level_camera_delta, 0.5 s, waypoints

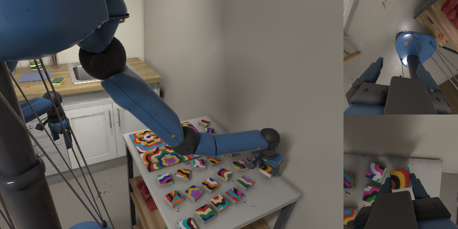R 447 665 730, 32 90 28, 65 0 -76, 53. L -491 665 867, 0 100 0, 83 0 -56, 94. Base. Camera 1571, 2 49 87, 100 -5 0

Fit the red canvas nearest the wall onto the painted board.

R314487584499511500490 L500500500 B500500500
